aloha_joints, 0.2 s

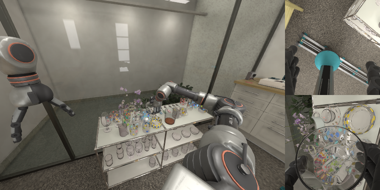R joints 117 97 -110 100 -111 66 31, 510 -647 923, 52 -26 -81, -74 33 -59, 95, tips 0 -58 145, 23 53 146, 0 54 146, -23 53 147. L joints 116 2 -94 56 -67 102 -34, 557 -43 1118, 0 0 -100, 0 -100 0, 126, tips 0 76 145, 23 -74 147, 0 -74 147, -23 -74 147. Torso joints 594. Base. Camera 111 -69 1357, 60 -68 -42, -75 -66 0
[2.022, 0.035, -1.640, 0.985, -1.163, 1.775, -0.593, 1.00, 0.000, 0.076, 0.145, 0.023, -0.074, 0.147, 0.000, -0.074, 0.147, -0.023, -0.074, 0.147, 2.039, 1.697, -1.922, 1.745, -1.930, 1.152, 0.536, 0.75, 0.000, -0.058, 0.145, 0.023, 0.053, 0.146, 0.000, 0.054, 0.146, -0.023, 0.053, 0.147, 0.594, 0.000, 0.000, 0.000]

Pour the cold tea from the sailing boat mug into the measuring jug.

[2.022, 0.037, -1.639, 0.986, -1.163, 1.774, -0.593, 1.00, 0.000, 0.076, 0.145, 0.023, -0.074, 0.147, 0.000, -0.074, 0.147, -0.023, -0.074, 0.147, 1.996, 1.549, -1.912, 1.806, -2.023, 1.283, 0.667, 0.63, 0.000, -0.022, 0.142, 0.023, 0.032, 0.146, 0.000, 0.032, 0.145, -0.023, 0.031, 0.146, 0.594, 0.000, 0.000, 0.000]
